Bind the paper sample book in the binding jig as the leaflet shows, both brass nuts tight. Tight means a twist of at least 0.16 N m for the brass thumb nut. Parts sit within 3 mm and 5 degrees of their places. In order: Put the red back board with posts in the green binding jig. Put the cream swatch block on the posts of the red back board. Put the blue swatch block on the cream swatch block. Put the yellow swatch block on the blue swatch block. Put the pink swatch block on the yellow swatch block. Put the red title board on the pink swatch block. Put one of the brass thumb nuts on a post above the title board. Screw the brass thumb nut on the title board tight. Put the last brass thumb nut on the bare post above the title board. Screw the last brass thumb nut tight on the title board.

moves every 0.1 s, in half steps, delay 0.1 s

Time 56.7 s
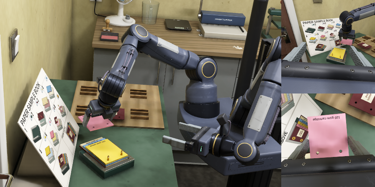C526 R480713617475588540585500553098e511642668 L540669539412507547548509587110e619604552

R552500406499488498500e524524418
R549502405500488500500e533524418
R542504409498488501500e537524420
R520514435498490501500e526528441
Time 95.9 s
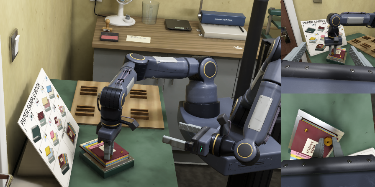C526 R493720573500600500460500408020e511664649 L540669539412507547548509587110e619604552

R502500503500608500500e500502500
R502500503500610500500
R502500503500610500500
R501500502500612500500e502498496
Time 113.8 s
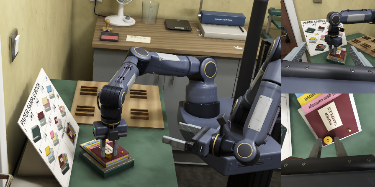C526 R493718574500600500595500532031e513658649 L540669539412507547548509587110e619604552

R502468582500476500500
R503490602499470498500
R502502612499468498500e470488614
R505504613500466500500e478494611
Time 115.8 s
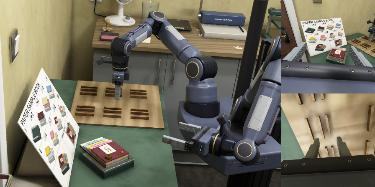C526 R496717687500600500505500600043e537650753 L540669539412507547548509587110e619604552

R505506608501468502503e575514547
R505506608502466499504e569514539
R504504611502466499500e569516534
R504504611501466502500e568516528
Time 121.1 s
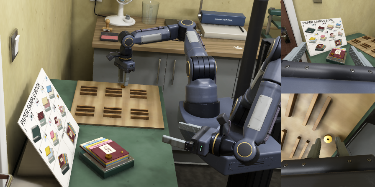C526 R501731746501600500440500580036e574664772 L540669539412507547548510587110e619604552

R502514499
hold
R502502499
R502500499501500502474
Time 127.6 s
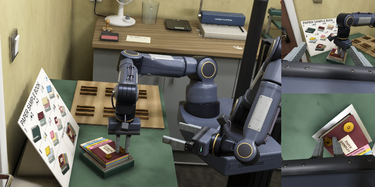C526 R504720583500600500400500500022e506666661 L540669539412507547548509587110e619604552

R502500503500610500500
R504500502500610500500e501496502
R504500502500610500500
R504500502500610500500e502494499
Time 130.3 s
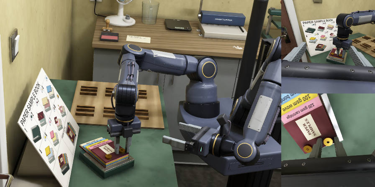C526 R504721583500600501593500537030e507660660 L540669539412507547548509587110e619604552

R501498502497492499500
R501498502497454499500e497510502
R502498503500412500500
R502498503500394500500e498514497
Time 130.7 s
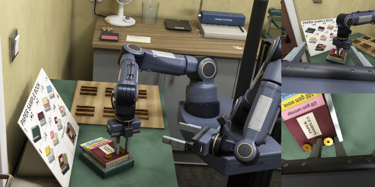C526 R504721582500600500587500550030e507660661 L540669539412507547548509587110e619604552

R501498502500392500500
R499500503500392500500e498514497
R501498502500390500500
R502498503500390500500e499510498
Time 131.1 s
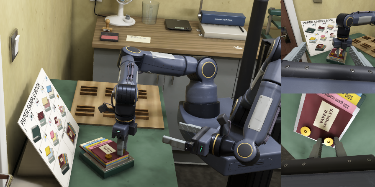C526 R504721582500600500512500599030e506663661 L540669539412507547548509587110e619604552

R502498503500390500500
R500500504500390500500e498510501
R501498502500390500500
R501498502500390500500e499510498
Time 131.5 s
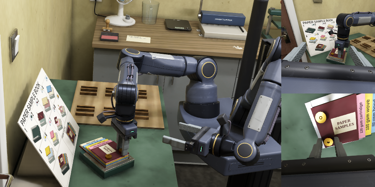C526 R504720583500600500443500582030e506664661 L540669539412507547548509587110e619604553

R501498502500388500500
R501500502500388500500e500510496
R501498502500390500500
R502498503500390500500e499506503
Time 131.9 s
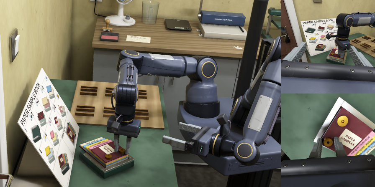C526 R504720582500600501401500513030e506666660 L540669539412507547548509587110e619604552

R502498503498390501500
R501498502500388500500e500510496
R501498502500392500500
R501500502500390500500e499508503
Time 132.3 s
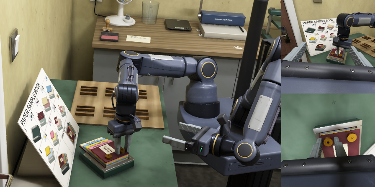C526 R504720583500600500424500435030e506667660 L540669539412507547548509587110e619604552

R499498503500390500500
R501498502500390500500e500506500
R501498502500390500500
R502498503500390500500e499506503
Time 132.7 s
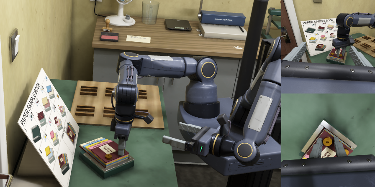C526 R504720582500600500497500400030e506668660 L540669539412507547548509587110e619604552

R502498503498390501500
R501498502500392500500e499508503
R499498503500398500500
R501500502500434500500
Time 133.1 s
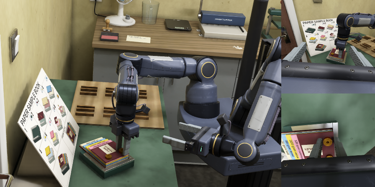C526 R504720582500600500572500430030e506669660 L540669539412507547548510587110e619604552

hold
hold
R500498504500500500480
hold
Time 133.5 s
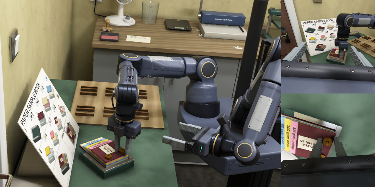C526 R504720582500600500589500454030e506669660 L540669539412507547548509587110e619604552

R501498502
hold
R503498501500508500500
R503498501500546500500e501506497
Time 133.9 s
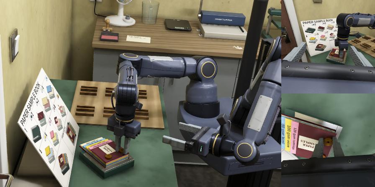C526 R504720583500600500589500454022e506669660 L540669539412507547548509587110e619604552

R501498502498588501500
R501498502498608501500e500500500
R503498501500610500500
R503498501500612500500e501498502
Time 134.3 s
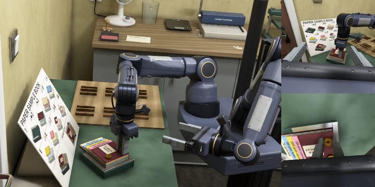C526 R504720583500600500543500410022e506669660 L540669539412507547548509587110e619604552

R503498501498612501500
R503498501500610500500e501498502
R503498501500610500500
R503498501498610501500e501498497
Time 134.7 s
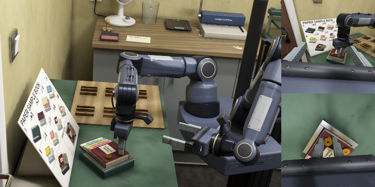C526 R504720583500600501461500408022e506667660 L540669539412507547548509587110e619604552

R503498501498608501500
R503498501500608500500e501498502
R503498501498610501500
R502498499498610501500e501496502
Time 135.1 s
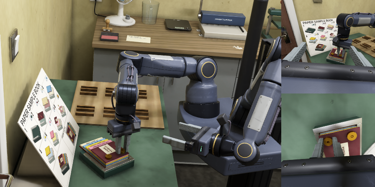C526 R504720583500600501410500457022e506667660 L540669539412507547548509587110e619604552

R502498499498610501500
R502498499498610501500e501494502
R503498501498610501500e500498500
R503498501498610501500
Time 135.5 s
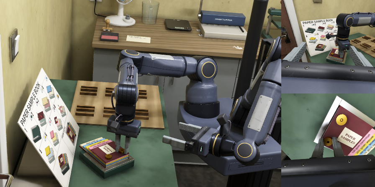C526 R504721583500600501408499538022e506665660 L540669539412507547548509587110e619604552

R503498501498612501500e501496497
R503498501500612500500
R501498502500612500500e502494499
R501498502500610500500
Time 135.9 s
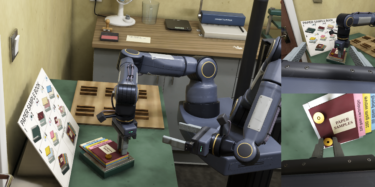C526 R504721583500600501466499594022e506664661 L540669539412507547548509587110e619604552

R501498502500610500500e502494499
R501498502500610500500
R501498502500608500500e502492499
R501498502500610500500
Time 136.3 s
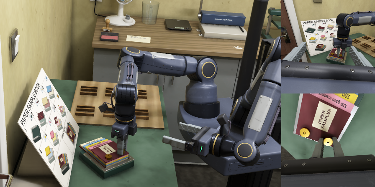C526 R504721583501600500547499588022e507662661 L540669539412507547548509587110e619604552

R501498502500602500500e502494499
R501498502501562502500
R501498502500522500500
hold
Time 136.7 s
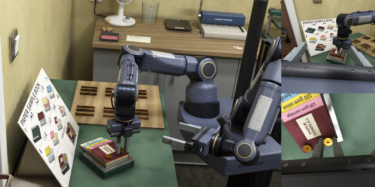C526 R504721583500600500592500538022e507660661 L540669539412507547548509587110e619604552

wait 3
R501498502500500500515
R501498502500500500508
hold
hold
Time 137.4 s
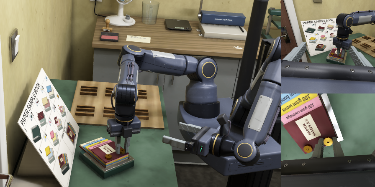C526 R504721583500600500593500536031e507660661 L540669539412507547548509587110e619604552

hold
hold
hold
hold
hold
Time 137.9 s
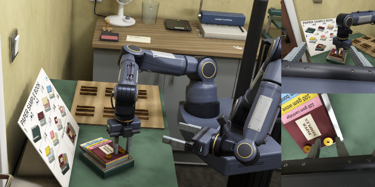C526 R504721582500600500593499536034e507660661 L540669539412507547548509587110e619604552

hold
R502498503498474501500
R502498503498430501500e497508499
R501498502500402500500
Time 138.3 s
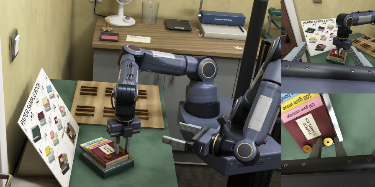C526 R504721583500600500590500544030e507660661 L540669539412507547548509587110e619604552

R501500502500392500500e498514497
R502500503500390500500
R502498503500390500500e498514497
R501498502500390500500
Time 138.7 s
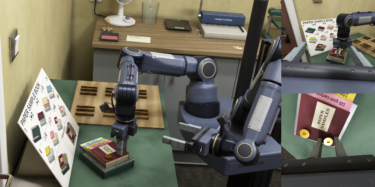C526 R504721583500600500533500595030e506663661 L540669539412507547548509587110e619604552

R501500502500390500500e500508496
R501498502500392500500
R502498503500390500500e499510498
R502498503500390500500
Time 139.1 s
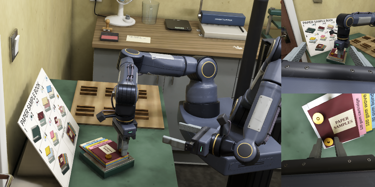C526 R504720582500600500443500582030e506665661 L540669539412507547548509587110e619604552

R501500502500390500500e500510496
R501498502500388500500
R501498502500390500500e500506500
R501498502500390500500
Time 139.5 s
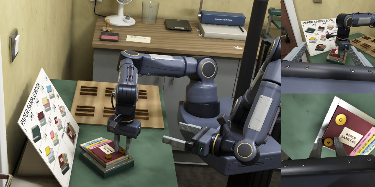C526 R504721583500600501403500523030e506666660 L540669539412507547548509587110e619604552

R500498504500392500500e499508498
R502498503498392501500
R501500502498388501500e498510501
R501498502500392500500
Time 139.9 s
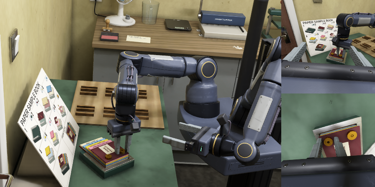C526 R504721583500600500418500443030e506667661 L540669539412507547548509587110e619604552

R501498502500392500500e500506500
R501498502500392500500
R500500504500390500500e499508498
R501498502500390500500
